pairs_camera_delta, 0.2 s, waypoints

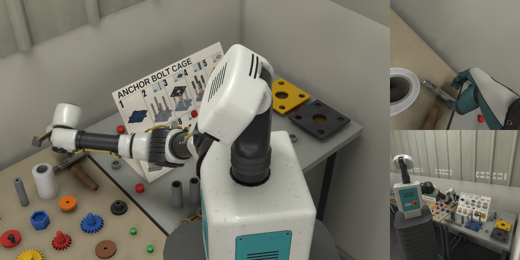R -407 62 1719, 15 69 71, -68 -45 58, 34, tips 15 22 125, 24 71 125, 7 72 125, -10 40 66, -21 39 60. Base. Camera 1237, -2 -75 -66

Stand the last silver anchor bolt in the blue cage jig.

position x=+0 y=+6 z=+5 grip=-1 thumb thumb_x=+0 thumb_y=+0 thumb_z=+0 middle middle_x=+0 middle_y=+0 middle_z=+0 ring ring_x=+0 ring_y=+0 ring_z=+0 little little_x=+0 little_y=+0 little_z=+0 | base forward=+0 left=+0 turn_left=+0.0
